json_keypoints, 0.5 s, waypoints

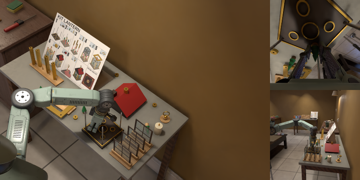R 726 -104 44, -4 25 -97, -100 -10 1, 24. Base. Camera -199 -516 1504, 64 15 -75, 32 -94 8
{"arm": {"points": [730.5, -134.0, 160.5, 747.8, -102.0, 44.1, 704.3, -106.3, 44.6]}, "base": [0.0, 0.0, 0.000]}

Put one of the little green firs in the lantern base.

{"arm": {"points": [730.4, -134.4, 160.6, 753.4, -101.9, 44.1, 698.8, -107.3, 44.8]}}
